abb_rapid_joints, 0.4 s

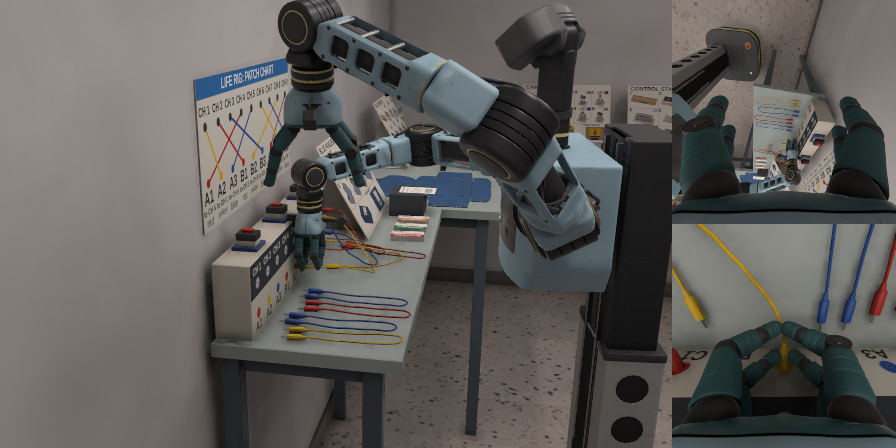R joints 89 50 -97 84 90 -82 -51, 531 -282 53, -1 0 -100, 10 100 0, 0, tips 19 -9 128, 19 5 128, -19 11 130, -19 -11 130. L joints 151 49 -123 82 -45 105 36, 436 274 404, 2 -20 -98, 100 8 0, 112, tips 19 66 131, 19 -66 131, -19 -66 131, -19 66 131. Torso joints 698. Base. Camera 289 1291 638, 11 -95 -29, -99 -11 -1
T_ROB_R: MoveAbsJ [88.5,49.9,-97.4,83.7,90.3,-81.7,-50.5], vmax, fine, tool0;
T_ROB_R: g_MoveTo 0.0;
T_ROB_R: Set_thumb [19.0,-8.6,128.5];
T_ROB_R: Set_index [18.6,4.8,127.9];
T_ROB_R: Set_middle [-18.6,11.1,129.9];
T_ROB_R: Set_ring [-18.6,-10.6,129.6];
T_ROB_L: MoveAbsJ [151.1,49.0,-122.9,81.7,-45.2,105.1,35.6], vmax, fine, tool0;
T_ROB_L: g_MoveTo 111.7;
T_ROB_L: Set_thumb [18.6,66.1,131.0];
T_ROB_L: Set_index [18.6,-66.1,131.0];
T_ROB_L: Set_middle [-18.6,-66.1,131.0];
T_ROB_L: Set_ring [-18.6,66.2,131.0];
Set_torso [698.3];
Set_base [0.0,0.0,0.0];

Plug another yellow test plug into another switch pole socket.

T_ROB_R: MoveAbsJ [88.6,50.4,-97.3,84.7,90.1,-81.7,-50.0], vmax, fine, tool0;
T_ROB_R: g_MoveTo 24.2;
T_ROB_R: Set_thumb [18.9,-20.8,130.7];
T_ROB_R: Set_index [18.6,21.3,131.2];
T_ROB_R: Set_middle [-18.6,20.1,131.1];
T_ROB_R: Set_ring [-18.6,-19.9,130.9];
T_ROB_L: MoveAbsJ [151.4,49.3,-122.9,82.1,-45.2,105.2,35.8], vmax, fine, tool0;
Set_base [0.3,0.0,0.0];
